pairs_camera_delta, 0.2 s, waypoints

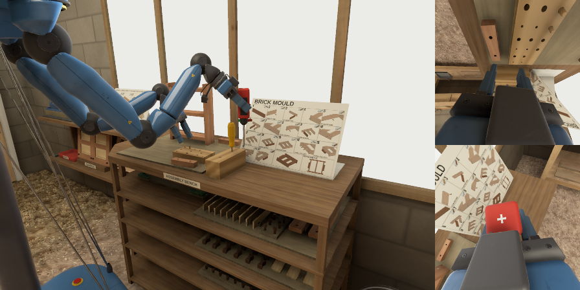R 106 -140 1028, 74 65 17, -4 30 -95, 46. L -142 -31 1227, 46 88 8, 61 -38 70, 45. Base. Camera 455, -3 -95 -30

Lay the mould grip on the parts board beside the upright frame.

R: position x=-1 y=-1 z=+0 rotation rx=+0.0 ry=+0.0 rz=-0.1 grip=-10 | L: position x=+1 y=+42 z=-21 rotation rx=-6.8 ry=-8.4 rz=-0.8 | base forward=+0 left=+0 turn_left=+0.0
